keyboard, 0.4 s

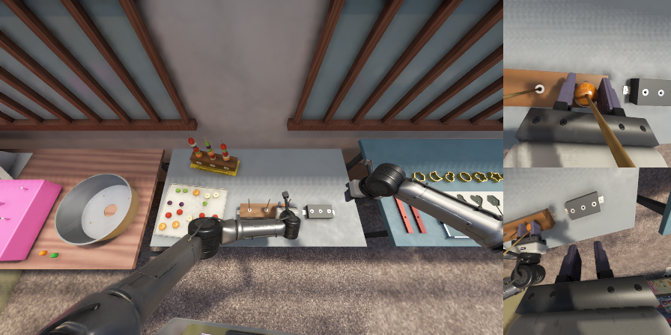R 381 622 177, 0 100 0, 99 0 -10, 24. L 160 831 187, 5 78 62, 100 0 -9, 37. Base. Head 6 64. Camera 940, 0 90 43, 100 0 0

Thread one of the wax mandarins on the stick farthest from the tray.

L> z11
